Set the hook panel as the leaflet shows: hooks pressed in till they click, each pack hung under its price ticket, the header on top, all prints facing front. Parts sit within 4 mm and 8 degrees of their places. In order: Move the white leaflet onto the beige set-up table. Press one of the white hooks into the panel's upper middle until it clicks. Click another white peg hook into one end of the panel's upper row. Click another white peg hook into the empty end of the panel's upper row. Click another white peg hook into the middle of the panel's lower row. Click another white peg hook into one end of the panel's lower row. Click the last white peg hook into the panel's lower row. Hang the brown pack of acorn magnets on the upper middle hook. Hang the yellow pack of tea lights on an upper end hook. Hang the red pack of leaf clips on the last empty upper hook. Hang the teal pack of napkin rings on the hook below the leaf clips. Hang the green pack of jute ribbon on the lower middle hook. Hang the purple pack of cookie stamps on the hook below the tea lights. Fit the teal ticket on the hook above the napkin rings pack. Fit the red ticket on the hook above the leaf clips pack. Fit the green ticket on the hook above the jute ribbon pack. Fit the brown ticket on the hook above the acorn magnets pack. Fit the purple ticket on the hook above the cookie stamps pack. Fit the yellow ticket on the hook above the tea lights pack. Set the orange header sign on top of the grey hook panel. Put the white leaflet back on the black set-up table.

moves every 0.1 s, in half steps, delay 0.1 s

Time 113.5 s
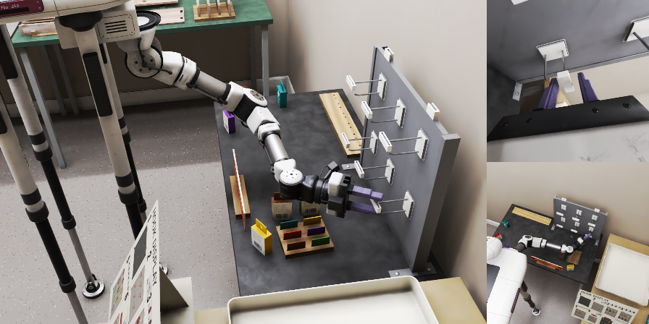C539 R578717475592499462499400500038e496711583

R475500511e497502516
R460500518502500501500
R451500522501500503511
R456504517506502506500
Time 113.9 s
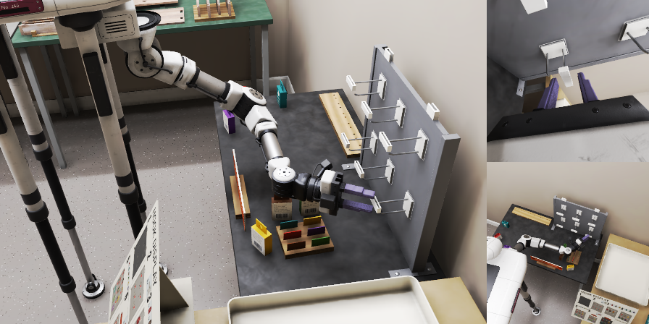C539 R571717478592500462499400499038e495713588

R468506513511506510500
R478508509518510516500
R479510506521512520500
R479510506524514523500
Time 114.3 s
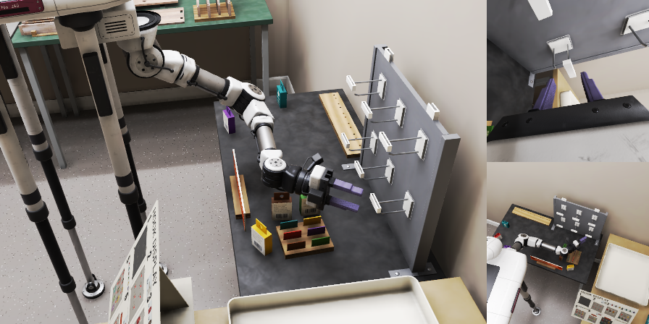C539 R565719480589513457509401488049e496710594

R478512508526516523500
R478510509527516526500
R475512511528516524500
R473510512528516524500
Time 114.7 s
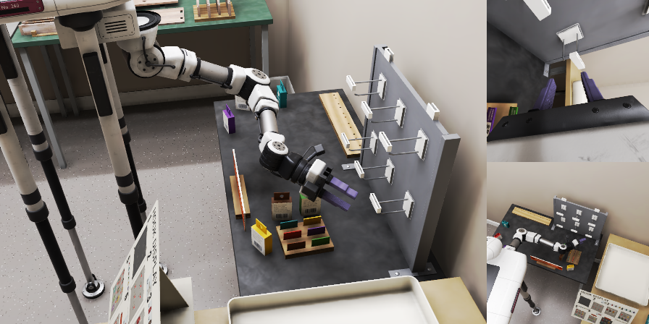C539 R560721482580536452523408469049e501698599

R472512514528516524500e526426517
R472510516528518524500e525420515
R469510517527518521500
R468510519527518521500
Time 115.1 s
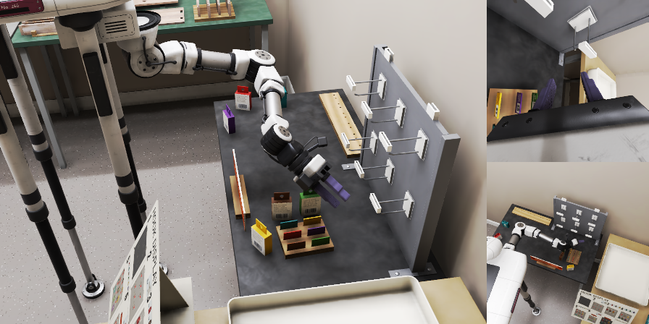C539 R554723485567557452531420449049e505684602

R468510521528518522500
R465508522528520522500
R463508523527520521500
R462510525527520521500
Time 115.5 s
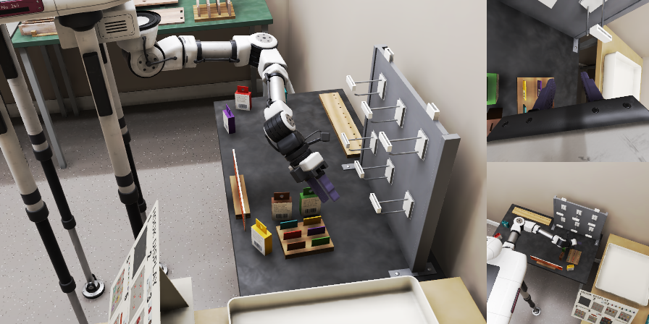C539 R547725489551574457534436431049e507671603

R463508528527520521500
R461508527527520520500
R461506529527522520500
R458506530527522520500
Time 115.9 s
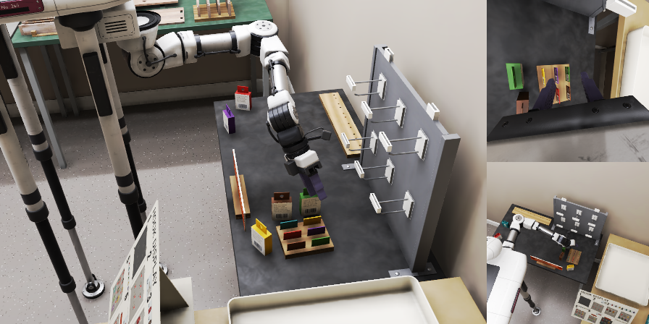C539 R539727494535587466530455416049e508663603

R458506532527522520500
R457506534526522517500e501468490
R456504536526524517500e501468490
R456504538526524517500
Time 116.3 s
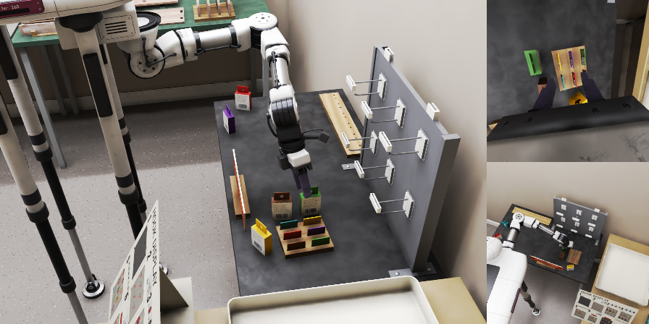C539 R530728501519596478520475405049e508656602

R456502538526524517500
R456508538526522517500
R459508535524522516500
R467520529519518513500
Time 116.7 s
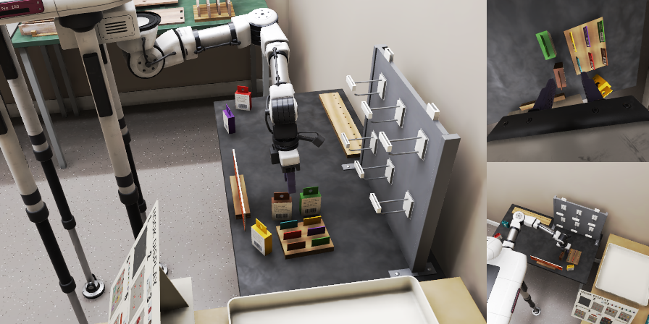C539 R522729508505600494506493400049e509654600

R477532520514512509500
R488536511507506504500e503508491
R496532505
R499518502
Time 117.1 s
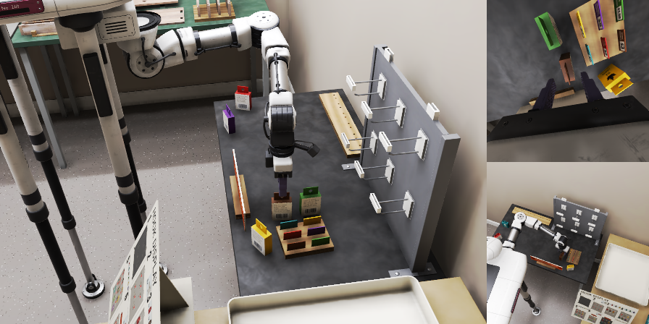C539 R519735511501600500500500400049e509655599

hold
hold
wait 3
R500512500
R498524499
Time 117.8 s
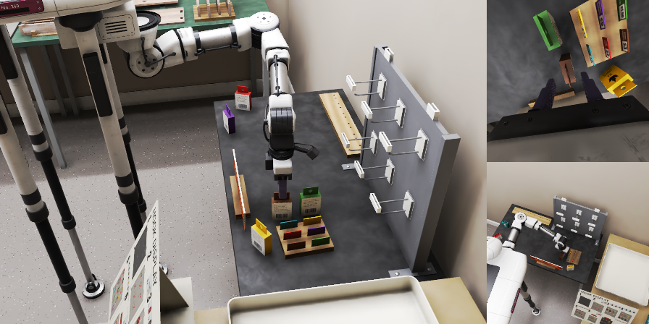C539 R518737511501600499500499400049e509656599

R497536501
R497544501
R500548500
R501548498
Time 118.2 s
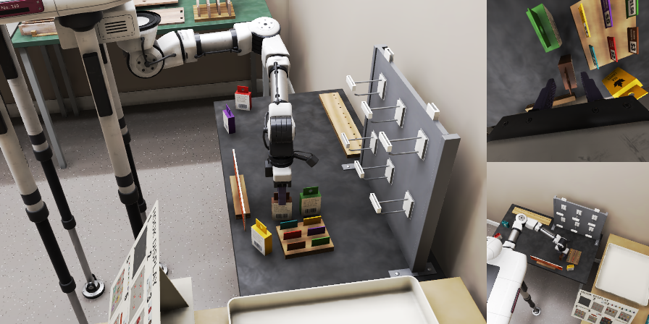C539 R518745511501600500500500400049e510662598

R500542500e501520490
R500532500e501514492
R500516500e501504498
hold
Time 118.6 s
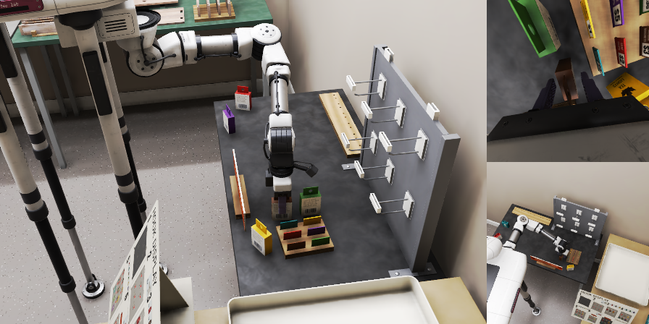C539 R518752511501600500500500400049e510665597

hold
R500498500500500500496
hold
hold
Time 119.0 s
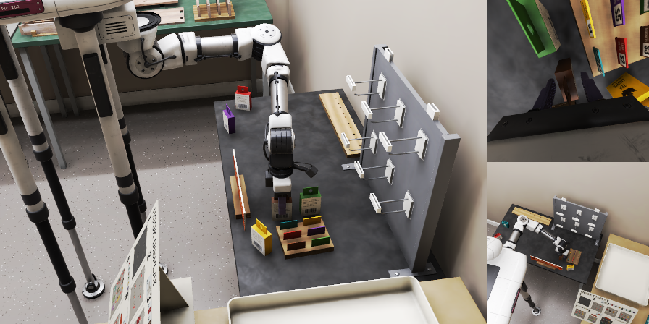C539 R518752511501600499500499400045e510665597

R500500500500500500496
hold
R500500500500500500496
hold
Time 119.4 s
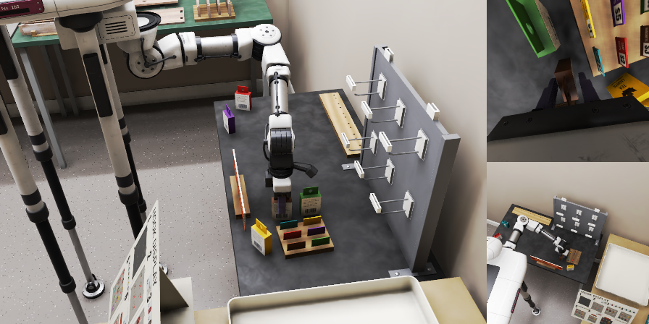C539 R518752511501600499500499400037e510665597

R500500500500500500496
hold
R500500500500500500496
hold
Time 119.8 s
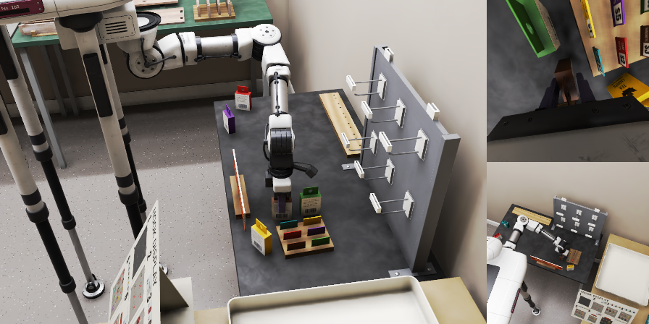C539 R518752511501600499500499400029e510665597

R500500500500500500496
hold
R500500500500500500496
hold
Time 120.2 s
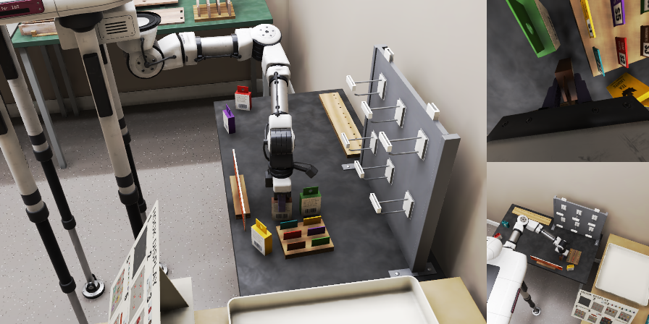C539 R518752511501600499500499400025e510665597

R500500500500500500496
R500498500
R500486500
R501472503
R502464507500496500500
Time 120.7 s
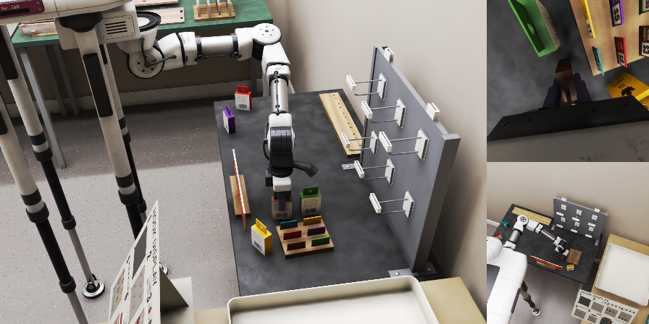C539 R518749511501600499500499400025e510663597

R503464518500492500500
R508474540500482500500
R511484561502474501500e484480556
R516494579502466501500e477482570
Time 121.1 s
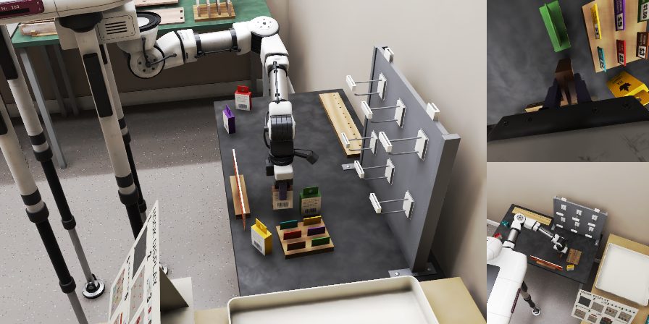C539 R520744519501600500512500401025e508660605

R517494588500462500500
R519496595500458500500
R520496593502458501500e463486574
R522496594502460501500
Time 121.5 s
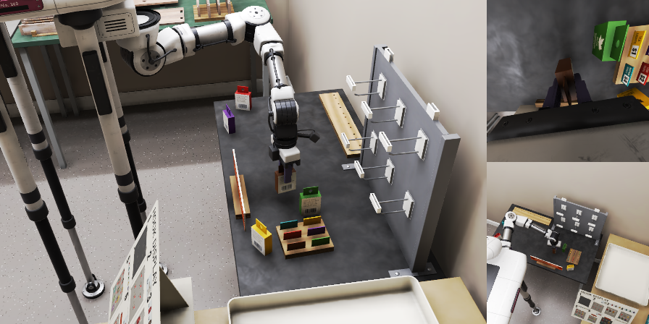C539 R523743537501600500539500408025e501658620

R522496592502460501500
R524496592500458500500
R527496591500458500500e456490557
R529496592500460500500e455488553
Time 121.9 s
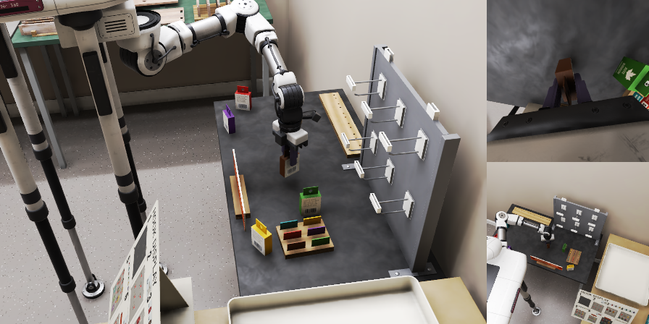C539 R528742556501600500564500423025e492656634

R528498592500460500500e454490550
R529500590500460500500e455496546
R528502585500462500500e460498539
R525512570500470500500
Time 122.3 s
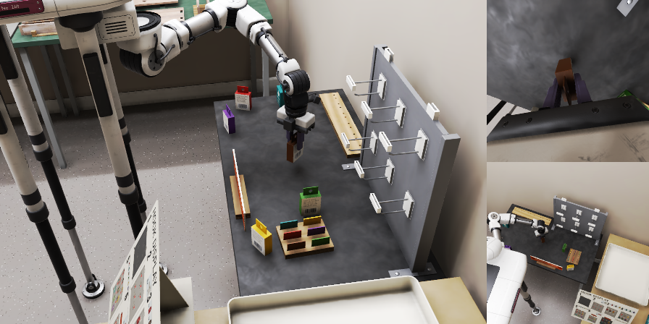C539 R534742574501600500582500443025e483655643

R517526550500478500500
R510534527500488500500
R504532512
R501520503
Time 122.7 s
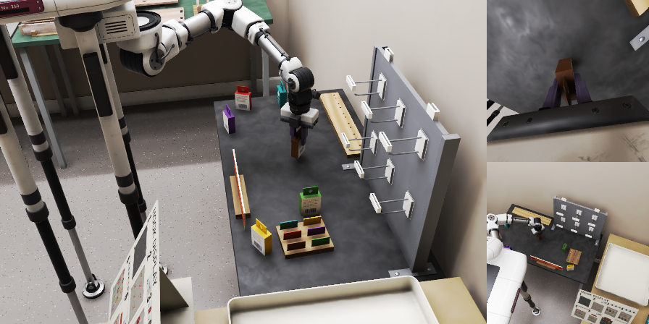C539 R536748581500600500588500452025e480658645

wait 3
R500500500
hold
hold
R500504500
R500510500500498500500
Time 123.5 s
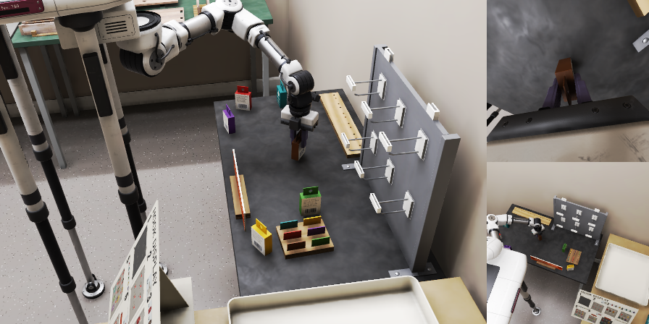C539 R536749581501600500588499452025e480659645

R500516500
R500518500
R500516500
R500512500
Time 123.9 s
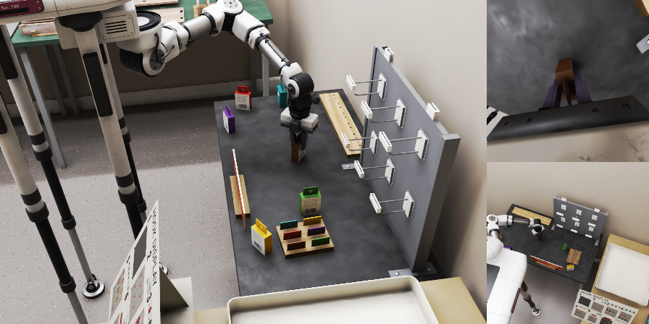C539 R536752581500600500588500453025e481661645

R500510500
hold
hold
R500506500
R500504500500498500524e504494499
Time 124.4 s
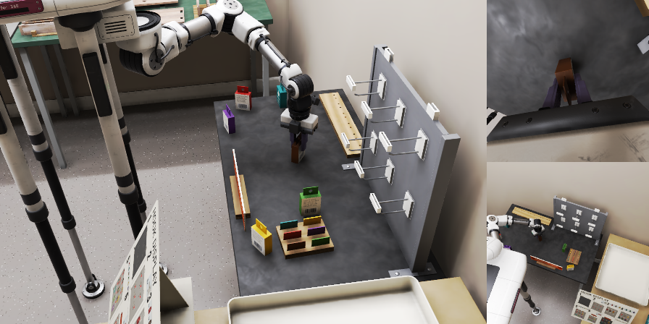C539 R536752581501600500588499453025e481661645

hold
hold
R500502500
hold
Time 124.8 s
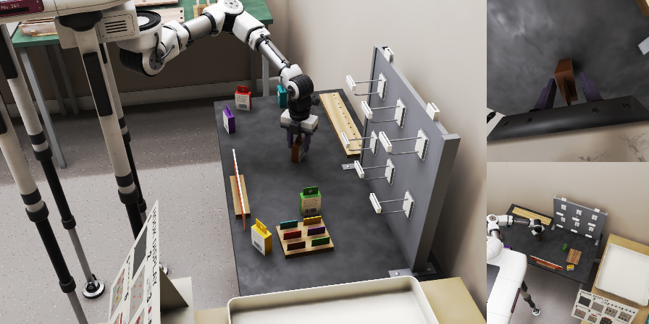C539 R536753581501600500588499453049e481661645

hold
R500498500
R500486500
R500472500
R500450500
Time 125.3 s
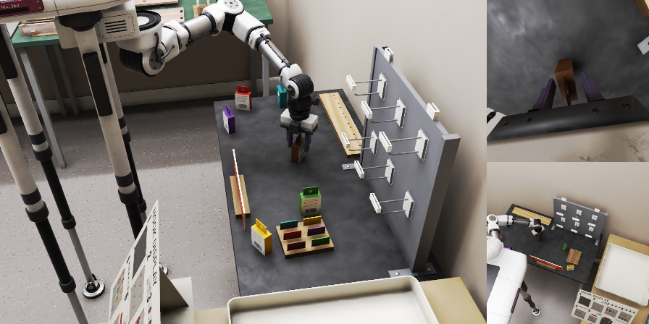C539 R536751581501600500589499453049e481659645

R500434500
R500426500e493456502
R500426500e491456503
R502428501500502500500e491458501
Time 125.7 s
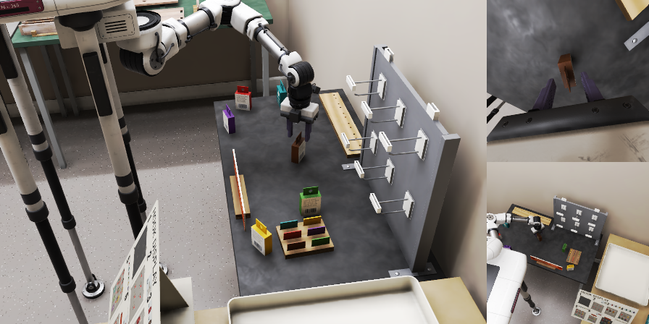C539 R536738581501600500588499453049e479651646

R507438504501508496531
R514456509501516490500
R518474510501524485500
R520484511502528482500
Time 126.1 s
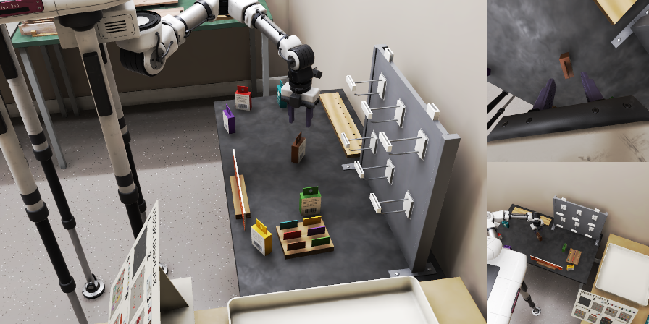C539 R538727582505600500585496447049e476646648

R520490511503532480500
R518496510503534478500e475494517
R515498511503534478500e473496518
R511500510503532478500e473498516
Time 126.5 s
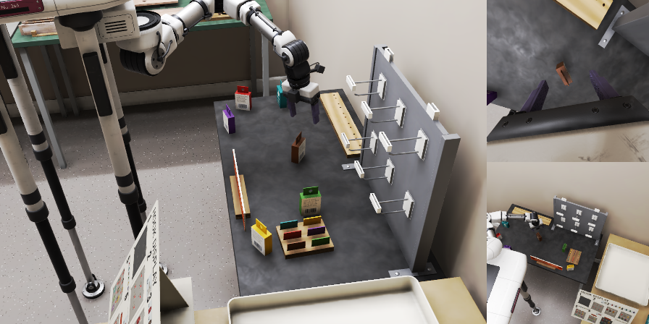C539 R542725584520598500569486429080e471645651

R508502509503532478500
R504504508503534478500
R502504507503534478500
R500506506506532477500
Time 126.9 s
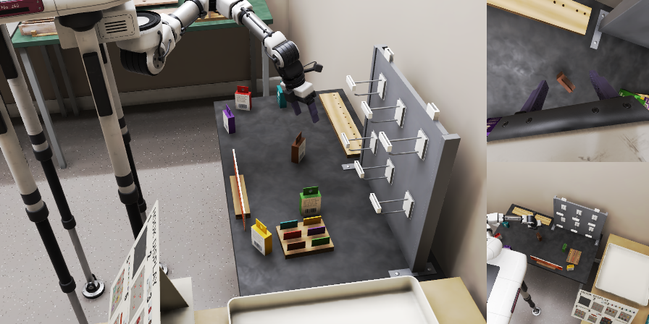C539 R543725586534594496548479415080e465647655

R496508505506532477500
R492512506506532477500
R487514506506532477500
R484516505506532477500
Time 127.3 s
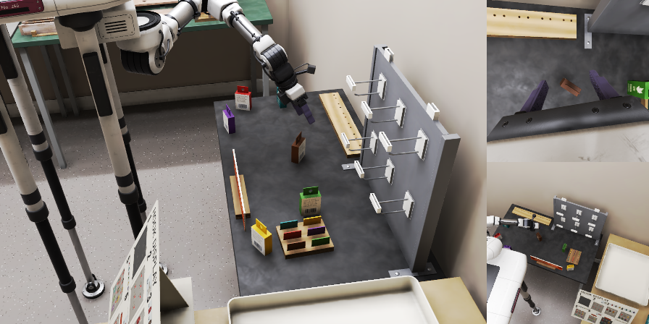C539 R542727588548587491524477406080e457649659

R482518503507532479500
R478520503508532477500
R474522502508532477500
R470524501506530477500
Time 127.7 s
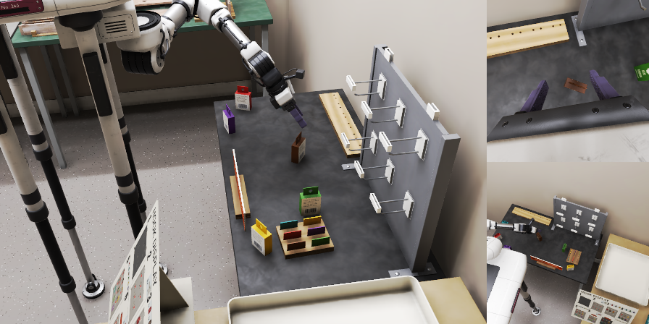C539 R538731588558580483498481402080e447654663

R468526500508530477500
R464530501508530475500
R462532500508532475500
R460532499508530477500
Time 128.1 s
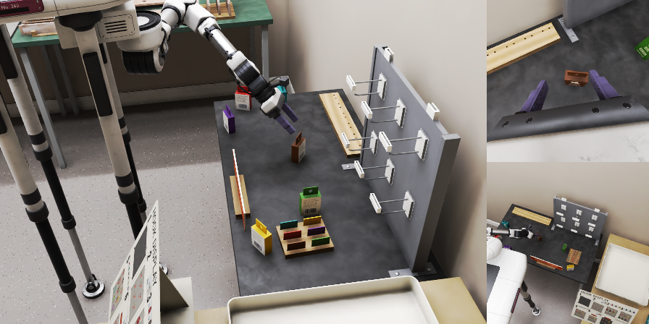C539 R531736589566570474475489404080e434662666

R463534498509528480500
R477536492508522484500
R496538488504516487500
R511534487503508492500
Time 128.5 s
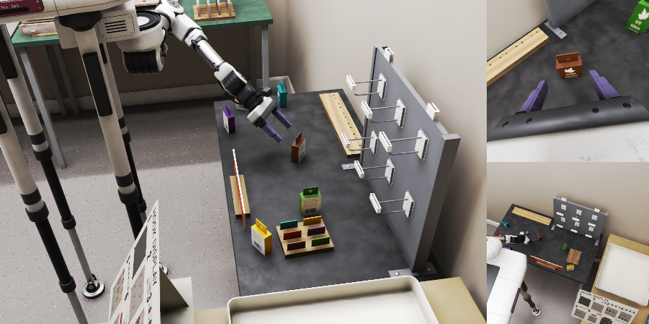C539 R525743588570563466457499410080e426671666

R516526489
R513514492
hold
hold
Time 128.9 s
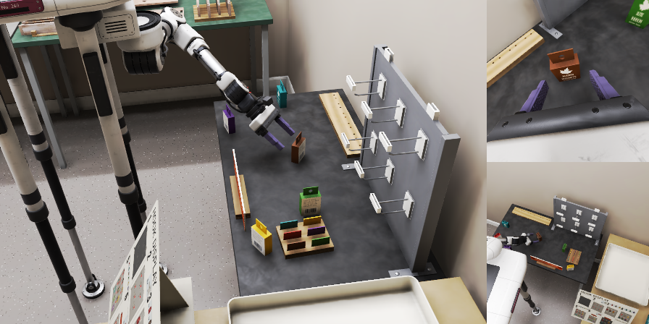C539 R528748586571562465455501411080e429675665

hold
hold
R507506498500502500500
R516514495501504498500
R526522492
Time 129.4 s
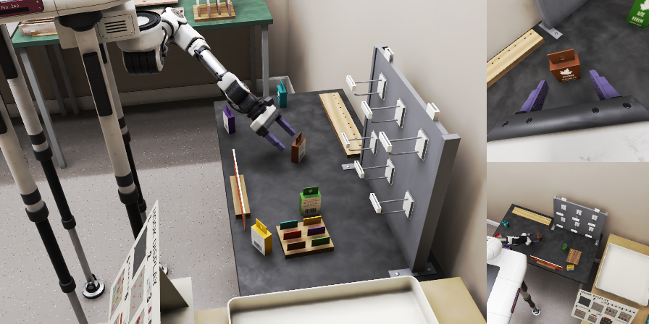C539 R530749585570561464454501411080e431676665

R530526487500502500500
R532528485500502500500
R533528484
R528524486
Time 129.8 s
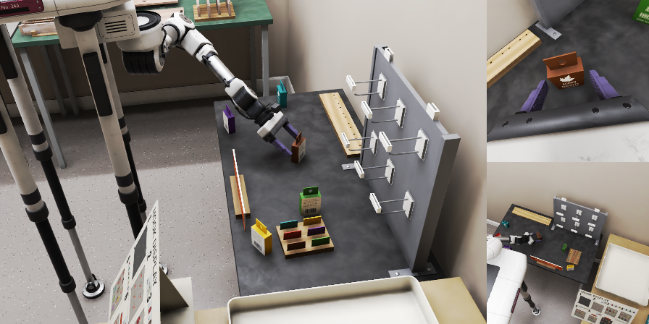C539 R536755583570561463453501412080e438681663

R521518488
R511510493
R503504497
hold
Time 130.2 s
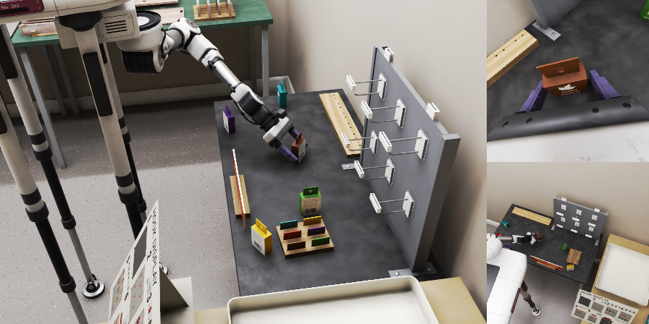C539 R539757581570561463453501412080e441684662

R499500502500500500496
hold
R500500500
hold
R500500500500500500496
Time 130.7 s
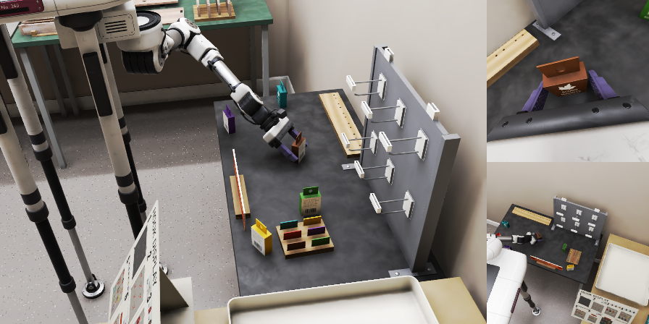C539 R539757581570561463453501412076e441683662

R500500500
R500500500500500500496
hold
R500500500500500500496
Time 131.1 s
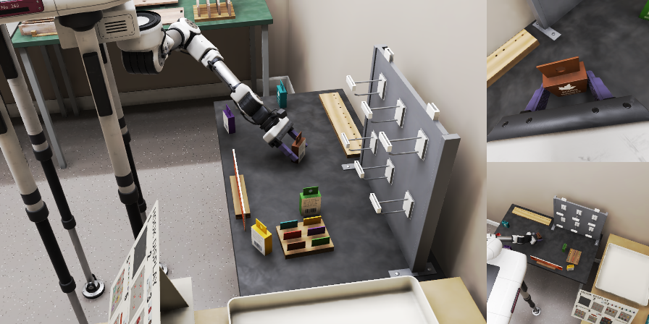C539 R539757581570561463453501412068e441683662

hold
R500500500500500500496
hold
R500500500500500500496
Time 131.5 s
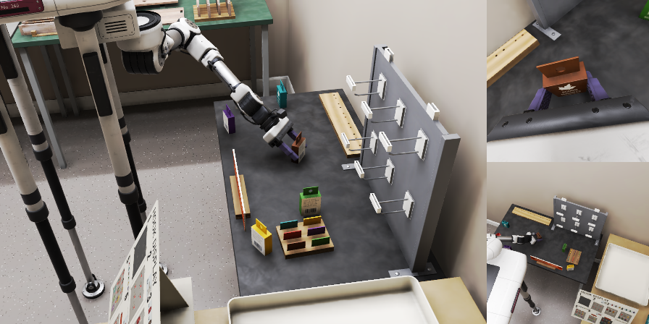C539 R539757581570561463453501412060e441683662

hold
R500500500500500500496
hold
R500498500500500500496
R500488500
R501474498500500500505
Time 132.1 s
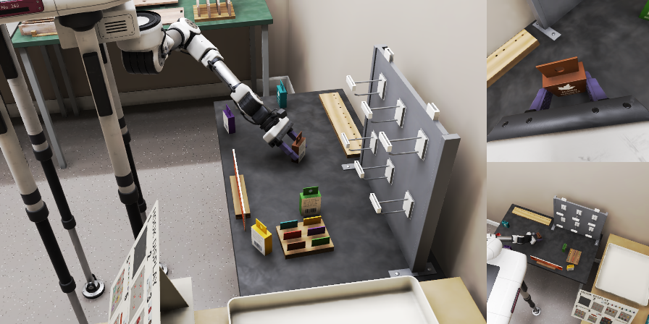C539 R539756581570561463453501412057e441683662

R503458492500498500500e505478504
R506448481500496500500e512480502
R513442460500490500500e528500492
R520442439500486500500
